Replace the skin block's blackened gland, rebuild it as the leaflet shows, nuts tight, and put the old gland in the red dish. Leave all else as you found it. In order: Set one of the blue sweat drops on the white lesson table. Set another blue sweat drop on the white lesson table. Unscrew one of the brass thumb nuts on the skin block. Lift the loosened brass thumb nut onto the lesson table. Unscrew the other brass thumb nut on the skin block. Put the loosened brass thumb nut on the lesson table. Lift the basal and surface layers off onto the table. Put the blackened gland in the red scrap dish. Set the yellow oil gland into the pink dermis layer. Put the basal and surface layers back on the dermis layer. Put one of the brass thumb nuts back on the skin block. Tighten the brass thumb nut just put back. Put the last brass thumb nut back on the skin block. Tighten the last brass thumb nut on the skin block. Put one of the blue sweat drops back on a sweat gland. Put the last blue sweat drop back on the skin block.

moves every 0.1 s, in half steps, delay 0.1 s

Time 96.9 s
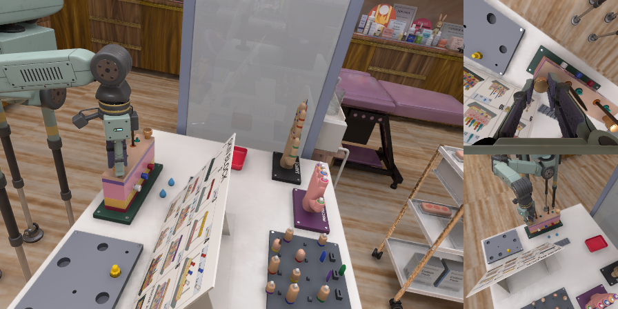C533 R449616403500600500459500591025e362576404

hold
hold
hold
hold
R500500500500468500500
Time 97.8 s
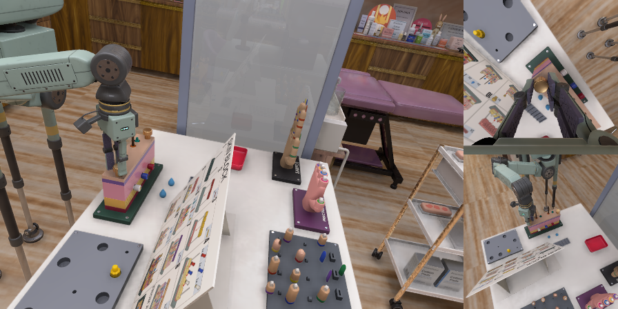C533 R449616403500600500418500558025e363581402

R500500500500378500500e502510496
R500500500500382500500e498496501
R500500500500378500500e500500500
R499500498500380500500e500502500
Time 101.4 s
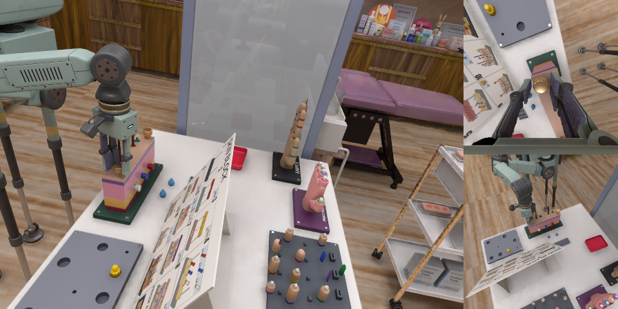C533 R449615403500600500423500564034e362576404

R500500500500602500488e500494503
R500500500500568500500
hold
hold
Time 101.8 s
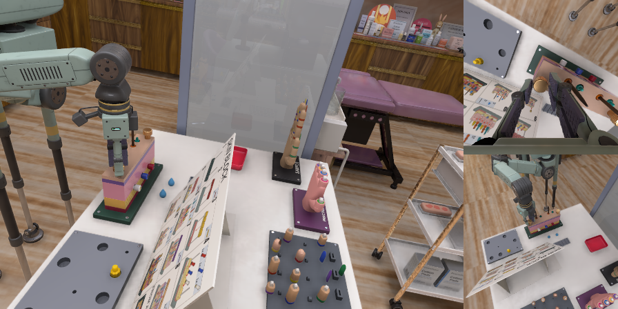C533 R449615403500600500472500596026e361575405

hold
hold
R500500500500466500500
R500500500500432500500
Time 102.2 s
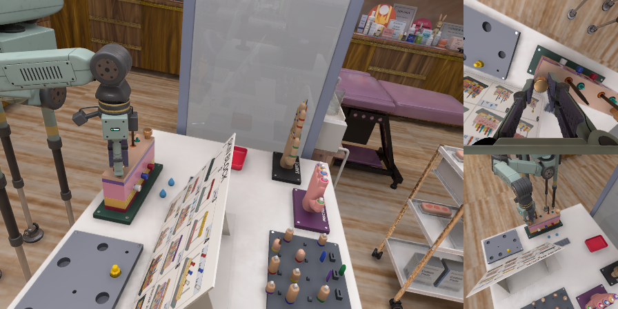C533 R449615403500600500469500595025e361575405

R500500500500406500500
R498500501500388500500e511538485
R500500500500380500500e507520492
R500500500500380500500e503506498
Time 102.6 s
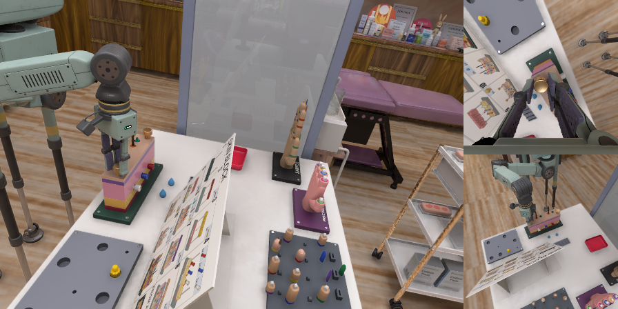C533 R449615403500600500414500551025e363581402

R500500500500378500500e500502500
R499500498500378500500e500500500
R499500498500378500500e498498501
R500500500500380500500e498496501
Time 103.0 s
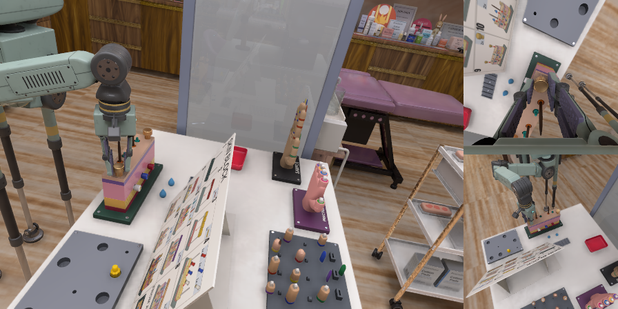C533 R449615403500600500411500454025e363582402

R500500500500380500500
R500500500499382498500e497500500
R500500500500380500500e496498501
R500500500500380500500e497492502
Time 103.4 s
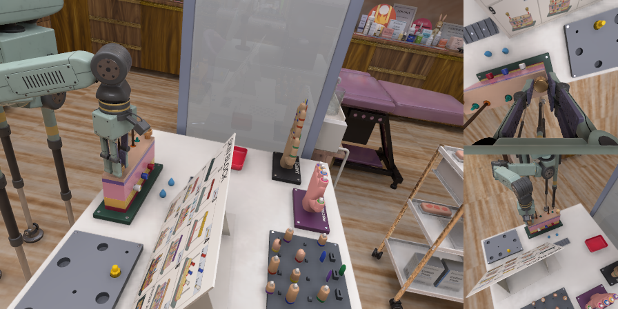C533 R449615403500600500479500402025e363582402

R500500500500378500500
R500500500500380500500e498498501
R500500500500380500500e500500500
R500500500500382500500e500500500
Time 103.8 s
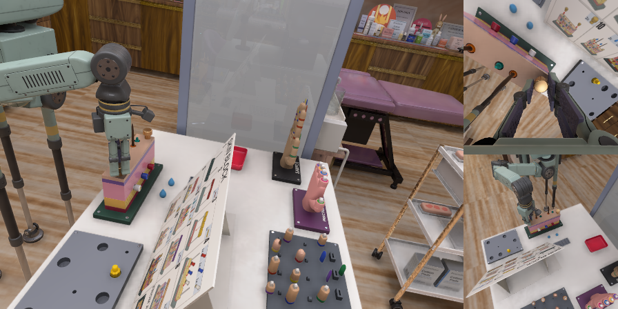C533 R449615403500600499564500423025e363582402

R500500500500380500500e500502500
R500500500500380500500e501496502
R500500500501376502500e500500500
R500500500501384502500e503506498
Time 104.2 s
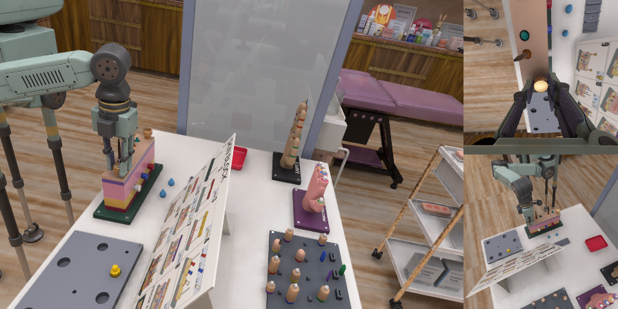C533 R449615403500600500600500501025e363582402

R500500500501400502500e501496502
R500500500500426500509
R500500500500472500500e497492502
R501500502500522500500
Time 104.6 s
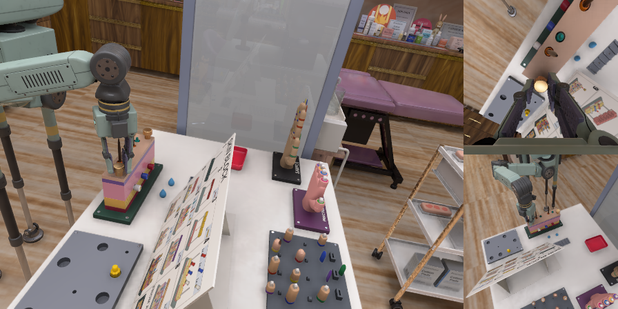C533 R449615403500600500586500552028e363582402

R500500500500570500500
R500500500500604500500
R500500500500618500500e496484508
R501498502500616500500e498492504
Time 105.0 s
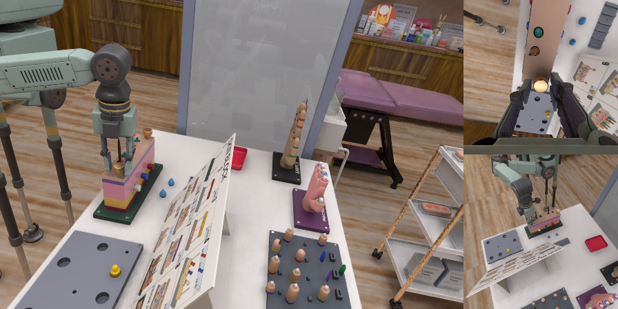C533 R449615403500600499599500486034e362577404

R500500500502618499500e500502500
R500500500500622500500e498496501
R499500498500620500500e499504498
R500500500500618500500e498498501
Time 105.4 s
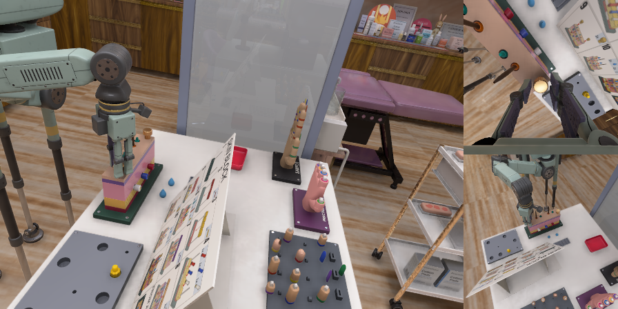C533 R449615403500600500553500415034e362576404

R500500500500620500500e499504498
R500500500500622500500e498496501
R500500500500620500500e500502500
R500500500500620500500e498498501
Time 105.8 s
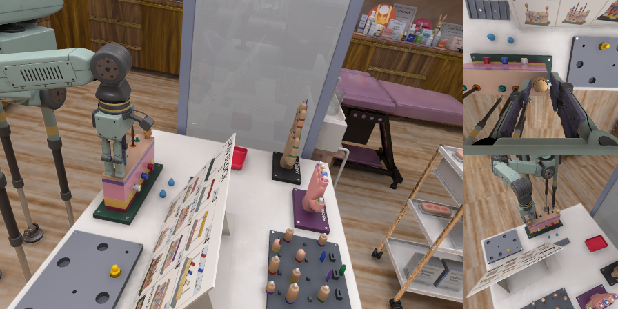C533 R449615403500600500478500403034e362576404

R500500500500618500500e500504497
R500500500500620500500e498496501
R500500500500620500500e500502500
R500500500500620500500e498498501
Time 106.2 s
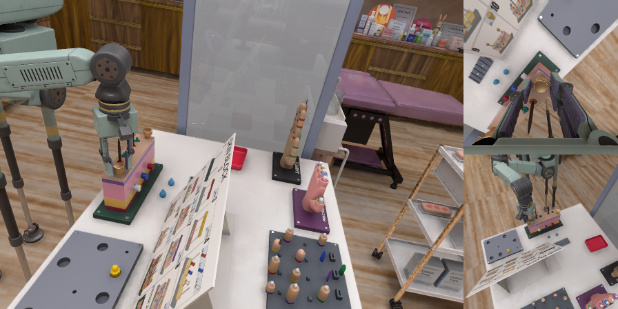C533 R449615403500600500407500465034e362576404

R500500500500622500500e502504499
R500500500500620500500e498496501
R500500500500618500500e502502499
R500500500500620500500e500498500
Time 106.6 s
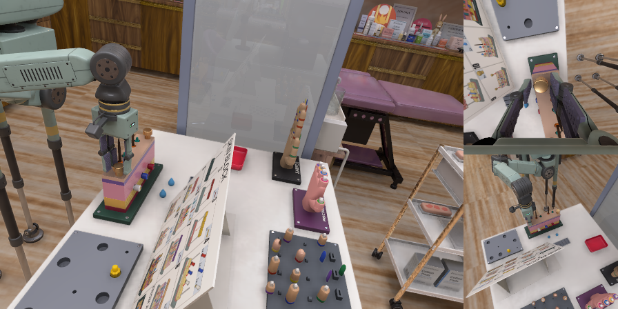C533 R449615403500600500413500550034e362576404

R500500500500622500500e500496503
R500500500500612500488e500496503
R500500500500572500500
hold
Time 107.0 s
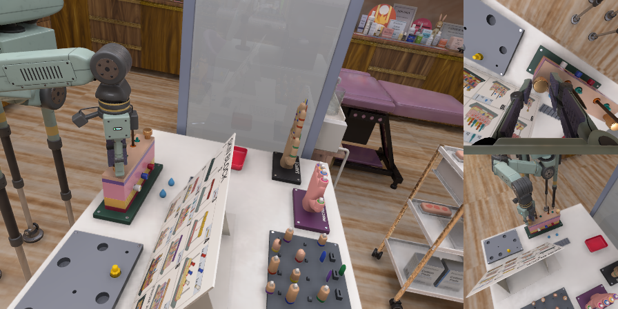C533 R449615403500600500470500596027e361575405

hold
hold
hold
R500500500500468500500
R500500500500432500500
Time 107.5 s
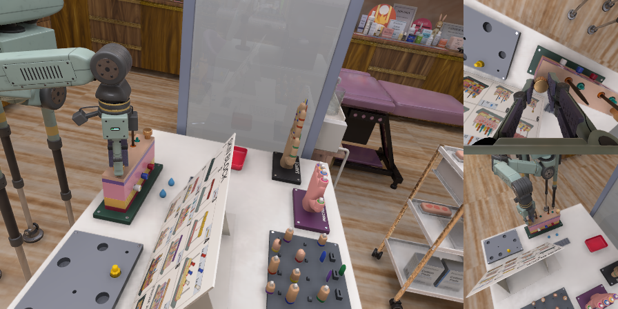C533 R449615403500600500469500595025e362576405

R500500500500404500500e509534486
R498500501500388500500
R498500501500382500500e507518492
R500500500501380502500e503506498
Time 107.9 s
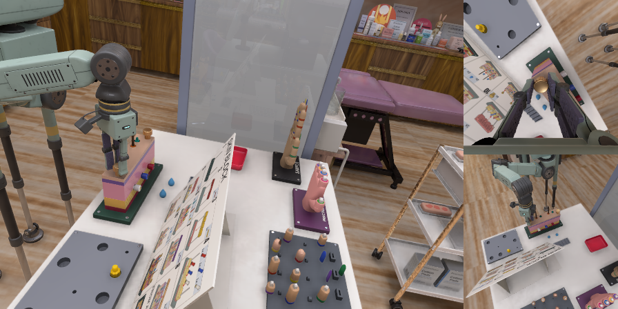C533 R449615403500600500414500551025e363582402

R500500500501378502500e500492503
R500500500500376500500
R500500500500380500500e499504498
R500500500500380500500e498498501
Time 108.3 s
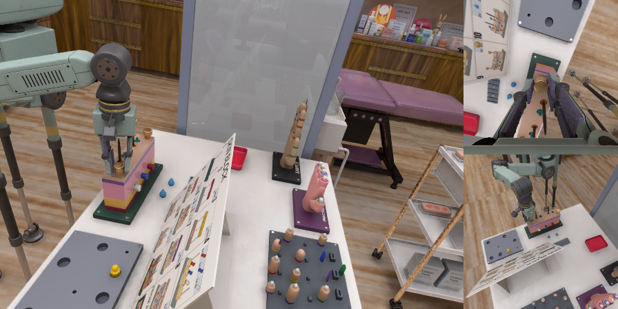C533 R449615403500600500406500465025e363582402

R500500500500378500500e497494502
R499500498500380500500e498496501
R499500498500380500500
R500500500500382500500e500500500
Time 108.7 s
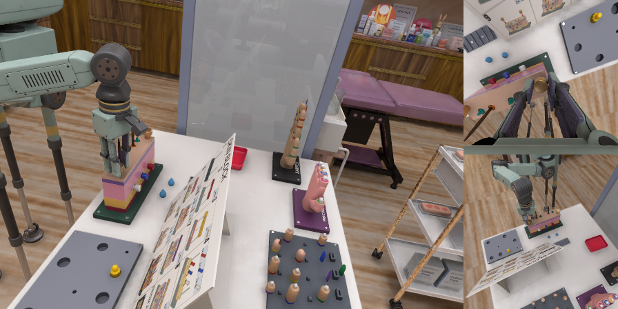C533 R449615403500600500469500405025e364582402

R500500500500380500500e498498501
R500500500500378500500e497494502
R500500500500380500500
R500500500500378500500e498496501
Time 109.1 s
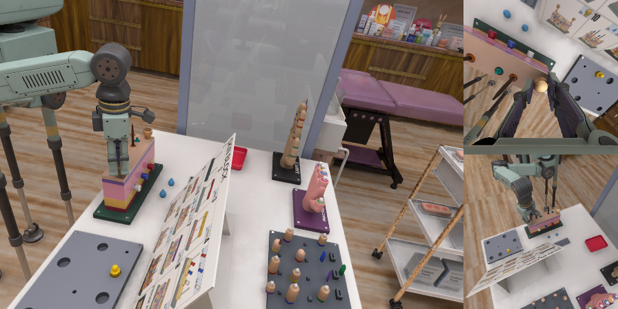C533 R449615403500600500555500416025e364582402

R500500500500380500500e498498501
R500500500500378500500e498498501
R500500500500378500500e500502500
R500500500500384500500e498496501
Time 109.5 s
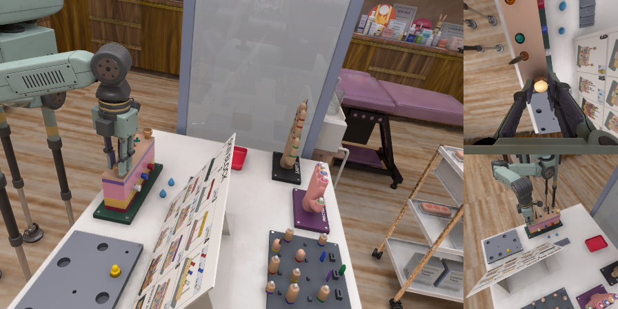C533 R449615403500600500600500490025e363582402

R500500500500400500500e497494502
R500500500500424500510
R500500500500474500508
R500500500500524500500
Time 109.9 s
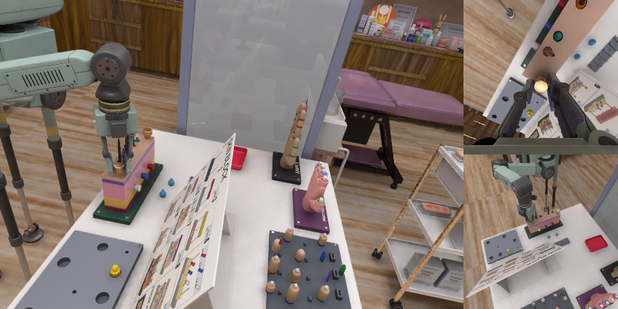C533 R449615403500600500586500552028e363582402

R500500500500570500500
R500498500500600500500e491464514
R500500500500614500500e491472512
R500500500500616500500e495490504
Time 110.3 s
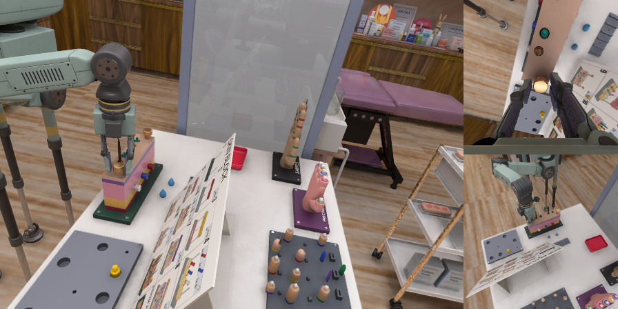C533 R449615403499600500600501498034e362576404

R500500500500618500500e499502498
R500500500500620500500e497502500
R500500500499618498500e500502500
R500500500500618500500e500500500
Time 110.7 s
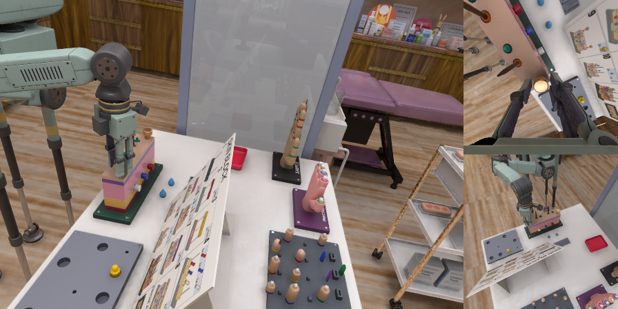C533 R449615403500600500572500430033e362576404

R500500500500616500500e500500500
R500500500500620500500e500500500
R500500500500616500500e500502500
R500500500500618500500e500500500
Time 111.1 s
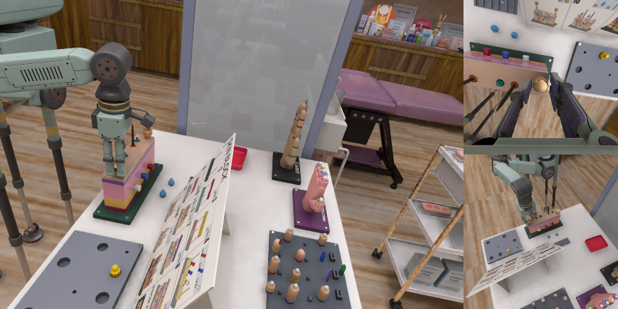C533 R449615403500600500482500402033e362576404

R500500500500618500500e500500500
R500500500500618500500e500500500
R500500500500618500500e500500500
R500500500500618500500e502500499
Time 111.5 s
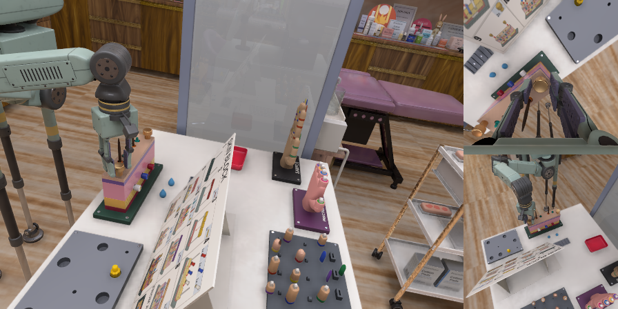C533 R449615403500600500413500450033e362576404

R500500500500618500500e502500499
R500500500500618500500e502502499
R500500500500616500500e500502500
R500500500500618500500e500500500
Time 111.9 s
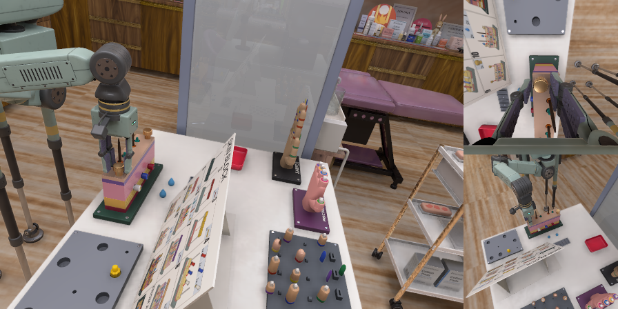C533 R449615403500600500406500535033e362577404

R500500500500616500500e500494503
R500500500500608500488e499488506
R500500500500570500500
R500500500500526500500
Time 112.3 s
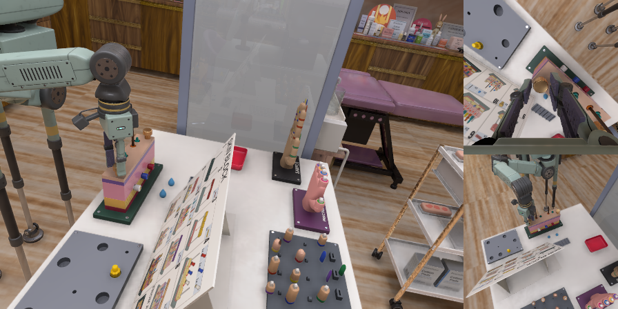C533 R449615403500600500460500592032e361575405

R500500500
hold
hold
hold
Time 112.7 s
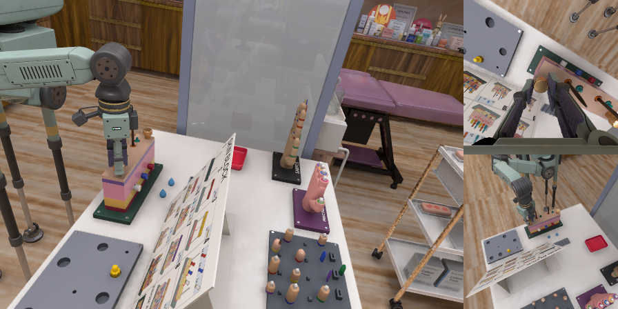C533 R449615403500600500464500593025e361575405

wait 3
R500500500500468500500
R500500500500432500500
R500500500501404502500
R500500500500390500500
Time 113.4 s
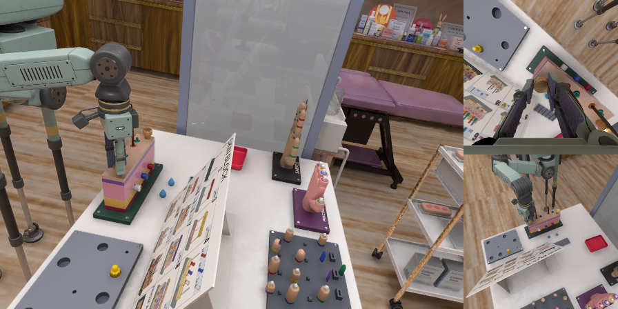C533 R449615403500600500436500577025e362578404

R498500501500382500500
R498500501500384500500e504512495
R500500500501382502500e503504498
R500500500501382502500e500494503
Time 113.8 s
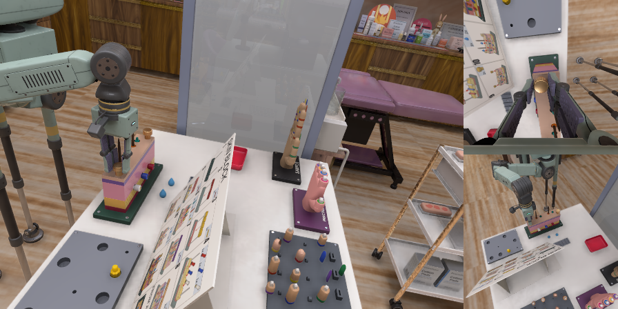C533 R449615403500600500400500502025e363582402

R500500500500382500500
R500500500500382500500e498498501
R500500500500382500500
R500500500500382500500e497492502
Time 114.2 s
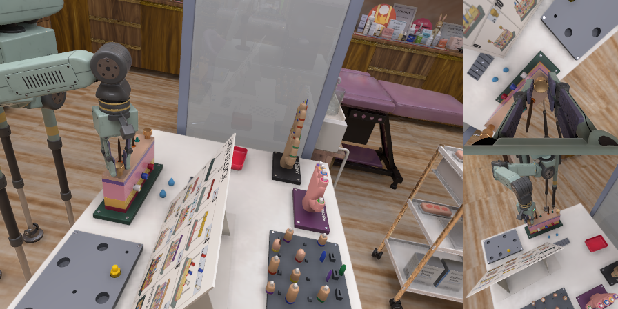C533 R449615403500600500426500433025e364582402

R500500500500382500500
R499500498500382500500e497496502
R499500498500382500500e498496501
R500500500500382500500e497502500
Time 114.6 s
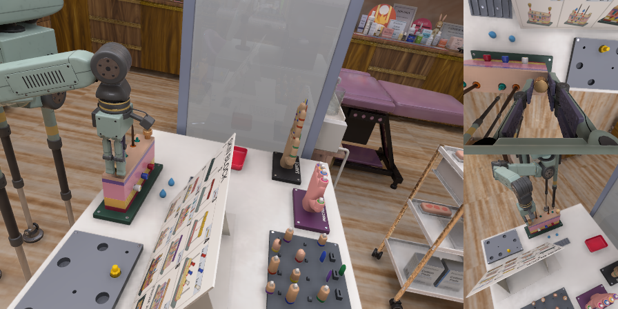C533 R449615403500600500514500401025e363581402

R500500500500380500500e500500500
R500500500500382500500
R500500500500384500500e498498501
R500500500500382500500e498496501
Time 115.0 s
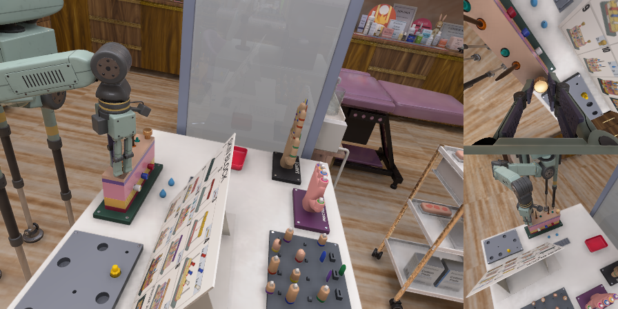C533 R449615403500600500585500447025e364582402

R500500500500380500500e495490504
R500500500500382500500
R500500500500382500500e498498501
R500500500500382500500e498498501
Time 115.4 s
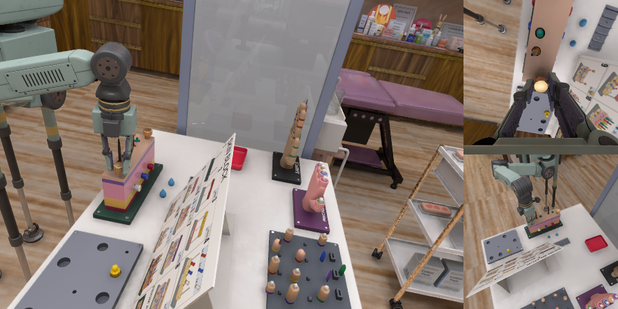C533 R449615403500600500595500531025e364582402

R500500500502382499500
R500500500500384500500e502502499
R500496500500402500500
R500494500500424500500e504502499
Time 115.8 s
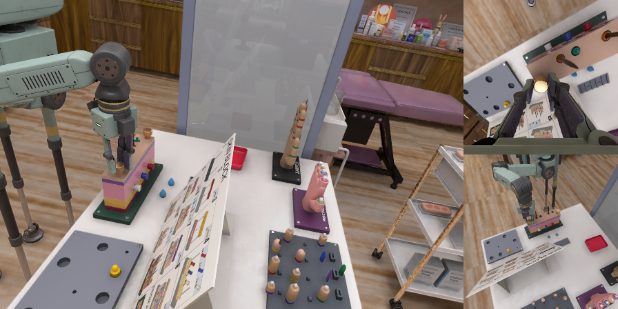C533 R449614403500600500539500592025e364582402

R500498500500458500500
R500498500500484500500
hold
hold
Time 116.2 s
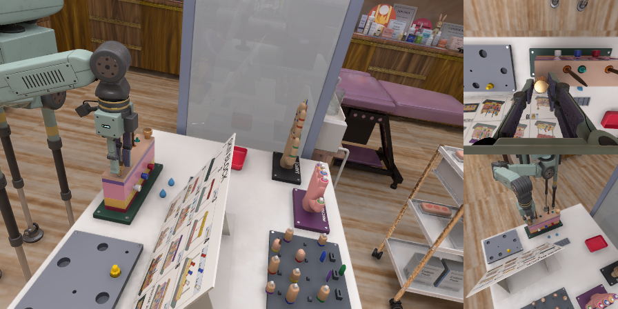C533 R449614403500600500513500599025e364583402

R500492500
R501484502
R504474505500506500500
R507472510500516500500
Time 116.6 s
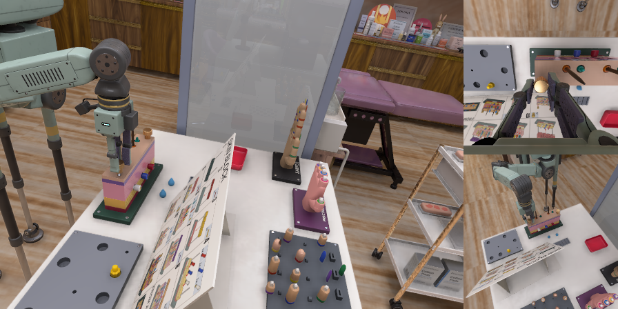C533 R449612403500600500514500599025e365581402

R520480527500540500500
R534494542500568500500
R539506553500592500500e527460520
R540510558500604500500e527456523
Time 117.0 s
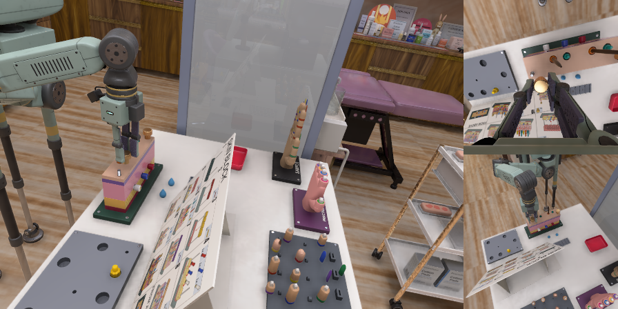C533 R455609410500600500549500587025e370575405

R537512557500610500500e529474516
R535514554502610499500e532490509
R530518550502610499500e533508501
R528516549500612500500e532506504
